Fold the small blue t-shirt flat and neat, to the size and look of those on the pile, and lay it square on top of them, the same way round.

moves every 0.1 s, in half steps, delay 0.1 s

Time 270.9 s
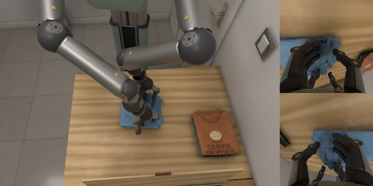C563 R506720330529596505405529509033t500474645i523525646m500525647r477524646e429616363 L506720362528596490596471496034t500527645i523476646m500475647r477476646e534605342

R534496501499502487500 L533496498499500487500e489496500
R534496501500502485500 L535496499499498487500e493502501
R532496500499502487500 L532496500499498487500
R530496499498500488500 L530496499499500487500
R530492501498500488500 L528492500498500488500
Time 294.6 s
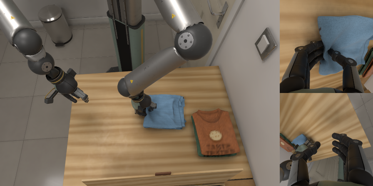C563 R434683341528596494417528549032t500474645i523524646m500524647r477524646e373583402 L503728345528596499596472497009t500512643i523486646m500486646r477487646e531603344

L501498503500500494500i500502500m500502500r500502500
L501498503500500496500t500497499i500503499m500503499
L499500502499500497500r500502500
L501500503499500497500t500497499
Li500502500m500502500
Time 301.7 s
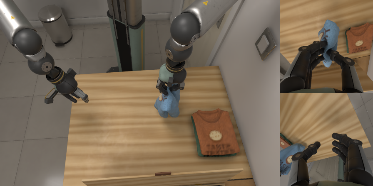C563 R434683341528596494417528549032t500474645i523524646m500524647r477524646e373583402 L524668343500600500596500471003t500509643i523493646m500488647r477493645e576573388

L514494503500512500500
L519494506500514500500e506484513
L521494506500514500500e504480512
L523494507500516500500e500478511
L524492505500518500500e503476514
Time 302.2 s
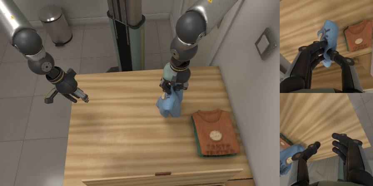C563 R434683341528596494417528549032t500474645i523524646m500524647r477524646e373583402 L528667343500600500592500460003t500509643i523493646m500488647r477493645e577569392

L526492506498520499500
L527492507498520499500
L529494507500522500500
L531494508500522500500
L533496509500522500500
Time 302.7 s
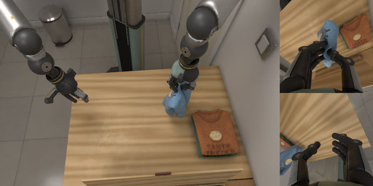C563 R434683341528596494417528549032t500474645i523524646m500524647r477524646e373583402 L536666344500600500582500443003t500509643i523493646m500489646r477493645e578565398

L535496510500524500500
L535496510500524500500
L536496508499524502500
L537498510501524503500
L538498513502524501500
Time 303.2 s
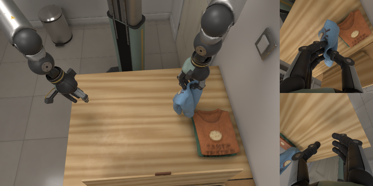C563 R434683341528596494417528549032t500474645i523524646m500524647r477524646e373583402 L546665346500600500568500426003t500509643i523493646m500489646r477493645e579561405

L539498511502524501500
L537498510501524503500
L538498513503524503500
L538498513504524501500e500496506
L538500513504522501500e499500502
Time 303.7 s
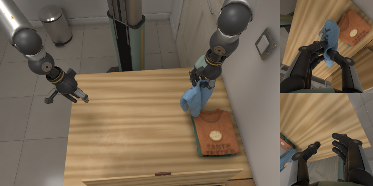C563 R434683341528596494417528549032t500474645i523524646m500524647r477524646e373583402 L557666349498600503549504413003t500509643i523493646m500489646r477493645e579558409

L537500510504522501500
L537500510506522502500
L535500510506520502500
L532500511506520502500
L532502511504518501500
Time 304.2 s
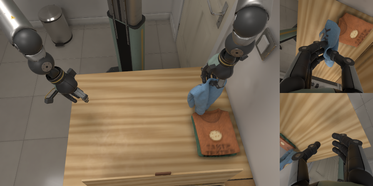C563 R434683341528596494417528549032t500474645i523524646m500524647r477524646e373583402 L567666351497600509530509405003t500509643i523493646m500489646r477493645e578556408

L530502510506516500500
L529502509506516500500
L527504509506516500500
L525504508504514500500
L523502507504512500500
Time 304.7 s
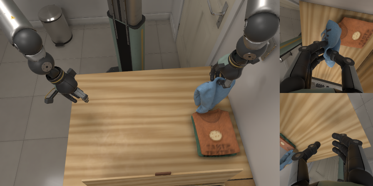C563 R434683341528596494417528549032t500474645i523524646m500524647r477524646e373583402 L575668353498599515514515402002t500509643i523493646m500489646r477493645e577555405

L519502507504510501500
L510500506
hold
hold
hold
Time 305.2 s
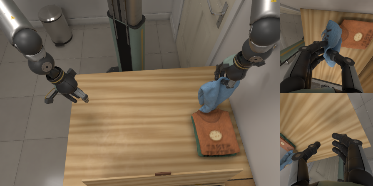C563 R434683341528596494417528549032t500474645i523524646m500524647r477524646e373583402 L578668353498599517509517402002t500509643i523493646m500489646r477493645e577555403

hold
hold
hold
hold
hold
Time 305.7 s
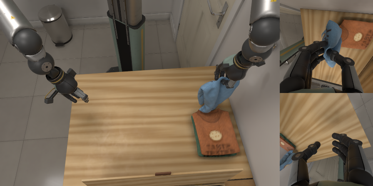C563 R434683341528596494417528549032t500474645i523524646m500524647r477524646e373583402 L578668353498599517509517402002t500509643i523493646m500489646r477493645e577555403

hold
hold
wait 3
L499506502502500501500
L501516498
L501520496503500499500
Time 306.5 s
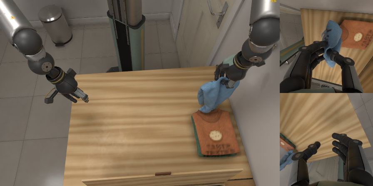C563 R434683341528596494417528549032t500474645i523524646m500524647r477524646e373583402 L578670353498598518509518402002t500509643i523493646m500489646r477493645e577556401

L500518494
L500512489
L501508486500500500500
L502504479502500501500
L502502473
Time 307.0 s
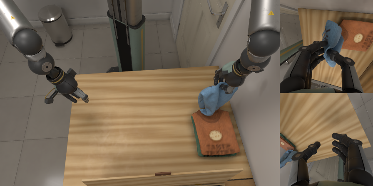C563 R434683341528596494417528549032t500474645i523524646m500524647r477524646e373583402 L579674349498598519509519402002t500509643i523493646m500489646r477493645e576559395

L501502466
L502502464501500498500e493530463
L503504467e491528462
L503504467
L502504468
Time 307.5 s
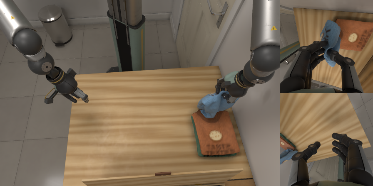C563 R434683341528596494417527549032t500474645i523524646m500524647r477524646e373583402 L580676340498598521509521403002t500509643i523493646m500489646r477493645e574565387

L502506468
L502506468498500499500
L501506470
L502508473496502500500
L502508475
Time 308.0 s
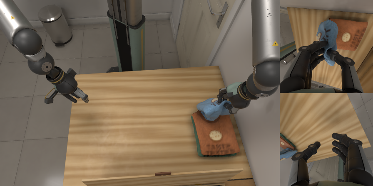C563 R434683341528596494417528549032t500474645i523524646m500524647r477524646e373583402 L580678330498598520509520402002t500509643i523493646m500489646r477493645e572569380

L501508477
L500510478496500499500
L499510482
L500510485496500499500
L499510487
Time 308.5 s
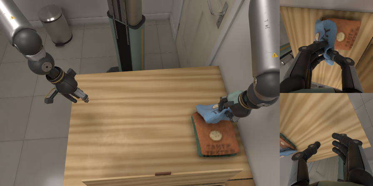C563 R434683341528596494417528549032t500474645i523524646m500524647r477524646e373583402 L581681323499599517508517402002t500509643i523493646m500489646r477493645e569573375

L502508490496500499500
hold
L499498502
hold
hold
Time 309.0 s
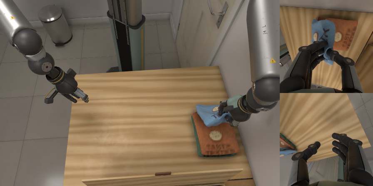C563 R434683341528596494417528549032t500474645i523524646m500524647r477524646e373583402 L581683321499599515508515402002t500509643i523493646m500489646r477493645e569574374

hold
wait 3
L500504496
L501510486497500501500
L502514479496500500500
L501516477494500500500
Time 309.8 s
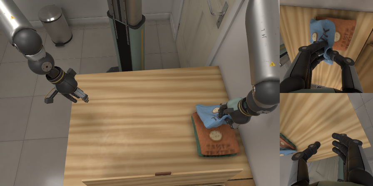C563 R434683341528596494417528549032t500474645i523524646m500524647r477524646e373583402 L581685318499599514508514401002t500509643i523493646m500489646r477493645e567576371

L501520477492500499500
L502522475492500499500
L502524475492500499500
L502526475492500499500
L501526477492500499500
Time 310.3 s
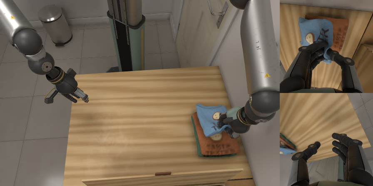C563 R434683341528596494417528549032t500474645i523524646m500524647r477524646e373583402 L582692310499600507509507401002t500509643i523493646m500489646r477493645e564581367

L500526478492500499500m500505499
L501526481492500499500
L500524485494500500500
L500520489494500500500
L497516490494500500500t500495498
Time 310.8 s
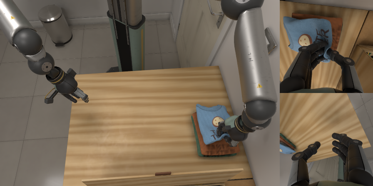C563 R434683341528596494417528549032t500474645i523524646m500524647r477524646e373583402 L582700304500600501508501400002t500509643i523493646m500489647r477493645e561586364

L500506496
L499500502
hold
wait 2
L500502500
L500508494498500499500
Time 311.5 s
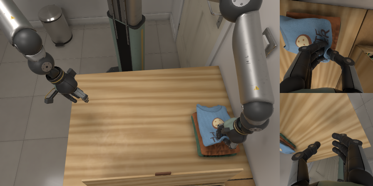C563 R434683341528596494417528549032t500474645i523524646m500524647r477524646e373583402 L582701302500600500509500400002t500509644i523493646m500489647r477493645e560587363

L502514490
L504516489498500499500
L503520488
L502520490496500499500
L502520490
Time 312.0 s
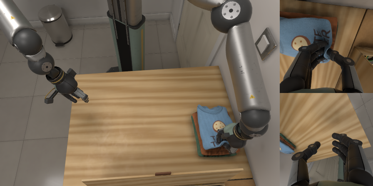C563 R434683341528596494417527549032t500474645i523524646m500524647r477524646e373583402 L583707298500600498509498400002t500509644i523493646m500489647r477493645e556594359

L503520493
L501522492497500501500
L500520494
L499518497496500499500
L498512499
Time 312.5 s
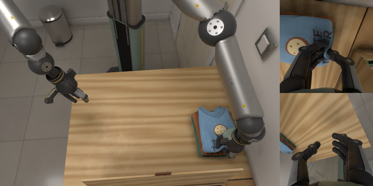C563 R433683341528596494417528549032t500474645i523524646m500524647r477524646e373583402 L584714295500600497509497400002t500509644i523493646m500489647r477493645e549602356

L501504503
hold
hold
hold
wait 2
L496498509
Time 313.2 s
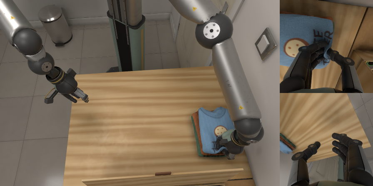C563 R434683341528596494417528549032t500474645i523524646m500524647r477524646e373583402 L584715295500600496509496400003t500509644i523493646m500489647r477493645e548604355

hold
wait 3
L498496506
L499496504t500498499i500499500m500503499r500498500
L497498501498500499500t500509501i500489501m500493500r500488501
L496498499496500500500t500521501i500479501m500483500r500478501
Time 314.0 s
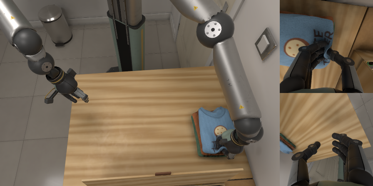C563 R434683341528596494417528549032t500474645i523524646m500524647r477524646e373583402 L584715295501600496509496400003t500509644i523493646m500489647r477493645e548603356

L499498497496500500500t500525501i500482501m500483500r500481501
L499498497496500500500i500482501m500483500r500480501
L497498497496500500500i500489500r500485500
L499498497496500499500r500487500
L497498497496500499500t500502500
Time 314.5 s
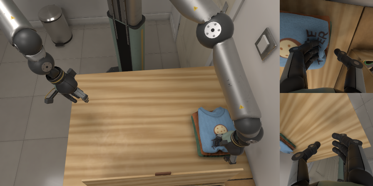C563 R434683341528596494417528549032t500474645i523524646m500524647r477524646e373583402 L584715293500600492509492401047t500534645i523469647m500469647r477467647e548604356

L497498497496500500500
L499498497496500500500
L499498497496500500500r500499500
L499498497496500499500r500501500
L496488499496500499500r500502500
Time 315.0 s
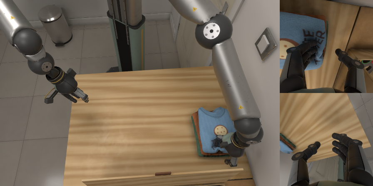C563 R434683341528596494417528549032t500474645i523524646m500524647r477524646e373583402 L584715290501599489509489401051t500535645i523467647m500466647r477461646e548605356

L496470500r500504500
L498454506m500501500r500504500
L494448509r500504500
L494446515500496500500
L492444525502492501500
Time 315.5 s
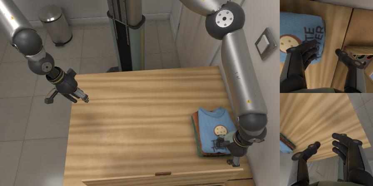C563 R434683341528596494417527549032t500474645i523524646m500524647r477524646e373583402 L583706290501599488509488401050t500535645i523467647m500467647r477465646e557593360

L491448533504488501500
L490454535506486502500
L491464538506484502500
L491470538504482501500
L492476536503482503500
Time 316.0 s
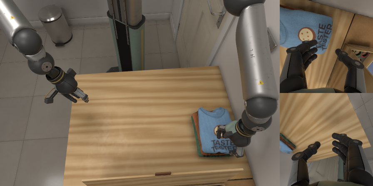C563 R434683341528596494417528549032t500474645i523524646m500524647r477524646e373583402 L581694298502600492522491403050t500535645i523467647m500467647r477466646e565580368

L494478536503482503500
L494482536503480503500
L494482536502478505500
L494486536500478506500e514486523
L497488535500478506500
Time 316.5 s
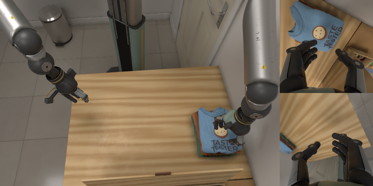C563 R434683341528596494417528549032t500474645i523524646m500524647r477524646e373583402 L580690307500600494540494409050t500535645i523467647m500467647r477466646e569573374

L497490535500478506500
L497492533500478504500
L496494531498480506500
L496496526498480506500
L498496521499486504500
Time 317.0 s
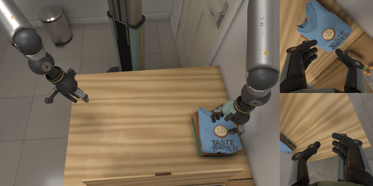C563 R434683341528596494417528549032t500474645i523524646m500524647r477524646e373583402 L579688315496600492558496419050t500535645i523467647m500467647r477466646e572569381

L499496513499494502500
hold
hold
hold
hold
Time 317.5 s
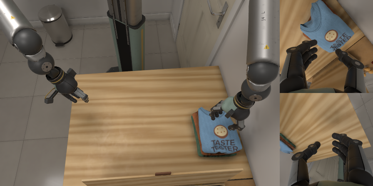C563 R434683341528596494417527549032t500474645i523524646m500524647r477524646e373583402 L579688316495600491562496422050t500535645i523467647m500467647r477466646e573568382

hold
L501498503
L502498501
hold
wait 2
L497498514500492500500t500504500i500497500m500496500r500497500
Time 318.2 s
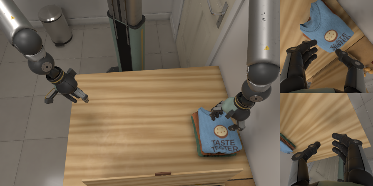C563 R434683341528596494417528549032t500474645i523524646m500524647r477524646e373583402 L579688316495600492562496421050t500535645i523467647m500467647r477466646e572568382

L496498522502484501500t500507500i500493500m500493500r500494500
L495498528502480501500t500510500i500490500m500490500r500490500
L494498530502476501500t500512500i500488500m500488500r500489500
L494498532501474503500t500513500i500488500m500488500r500488500
L495500535501472503500t500513500i500488500m500488500r500488500
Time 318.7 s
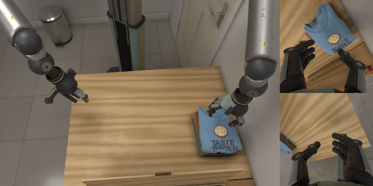C563 R434683341528596494417528549032t500474645i523524646m500524647r477524646e373583402 L578688322496600492574498433070t500544645i523456647m500456647r477456647e574566386

L497500535501472503500t500513500i500488500m500488500r500488500
L495502535501470503500t500513500i500488500m500488500r500488500
L495502535502470501500t500513500i500488500m500488500r500488500
L497502535500470500500r500492500
L496504533497470501500e509504525
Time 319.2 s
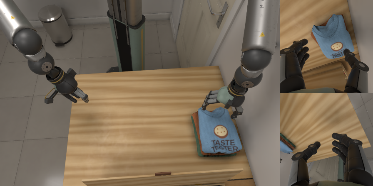C563 R434683341528596494417528549032t500474645i523524646m500524647r477524646e373583402 L577689330496600492590500456106t500562645i523439647m500439647r477439647e576563392

L496506533497470501500e509506525
L497508533496470500500e506500522
L498510532495472502500
L497510529493474501500
L497510525493476501500
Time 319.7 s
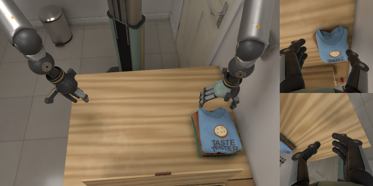C563 R434683341528596494417528549032t500474645i523524646m500524647r477524646e373583402 L577692338498599487599500483113t500566645i523436647m500436647r477436647e578563399

L497510523493480501500
L499508519494482500500
L499504513
hold
L500498504500500500500
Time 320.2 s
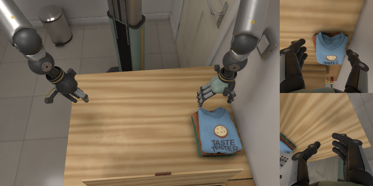C563 R434683341528596494417528549032t500474645i523524646m500524647r477524646e373583402 L576694342500598482600500498113t500566645i523436647m500436647r477436647e579563403

hold
hold
Le496492488
L501496503e490482470
Le486474464
Le485478462
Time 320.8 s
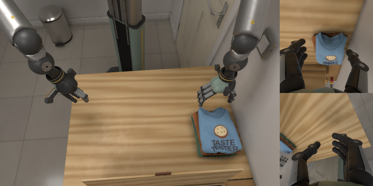C563 R434683341528596494417528549032t500474645i523524646m500524647r477524646e373583402 L577694342500598483600500498113t500566645i523436647m500436647r477436647e577560398

Le484482464
Le484480465
Le484484465
Le484486465
Le485490468
